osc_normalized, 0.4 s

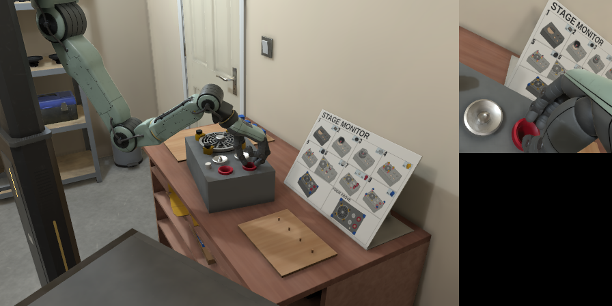R 433 -482 148, 1 0 -100, 83 -56 1, 19, tips 20 38 148, 31 76 150, 8 76 149, -13 48 80. Base. Camera -373 -1303 747, 59 68 -45, 75 -66 -2

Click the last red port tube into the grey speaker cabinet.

[-0.001, 0.000, 0.146, 0.005, 0.004, 0.000, 0.41, -0.001, -0.027, 0.004, -0.003, 0.019, 0.000, 0.000, 0.006, 0.000, 0.000, 0.000, 0.000, 0.000, 0.000, 0.000]
